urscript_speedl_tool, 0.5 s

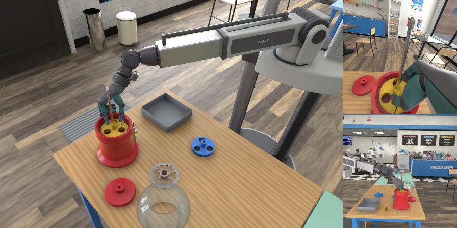R -193 651 654, 18 88 -44, -92 0 -39, 16, tips 15 23 122, 15 70 123, 6 36 87, -8 32 78, -18 32 70. Base. Camera 835, 2 68 73, 100 -3 0

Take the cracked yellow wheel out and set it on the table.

speedl(in_tool([-0.015, 0.001, 0.031, 0.00, 0.00, 0.00]), a=5)
rq_move(255)
set_thumb([0.001, 0.015, -0.004])
set_index([0.001, -0.010, -0.001])
set_middle([0.001, -0.001, -0.003])
set_ring([0.000, -0.001, -0.005])
set_little([0.001, 0.000, -0.004])
set_base([0.000, 0.000, 0.000])
